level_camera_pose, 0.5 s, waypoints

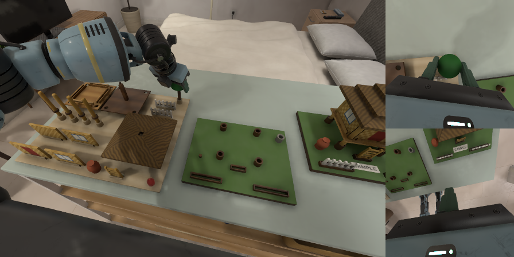R 404 183 147, 1 100 0, 98 -1 -21, 0. L -50 376 498, 22 89 40, 87 0 -48, 51. Base. Head 12 51. Camera 462, 0 78 63, 100 0 0
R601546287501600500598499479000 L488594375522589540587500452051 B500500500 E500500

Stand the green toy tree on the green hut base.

R601546287500600500598500480000 L488587374522588541588500452041 E498499
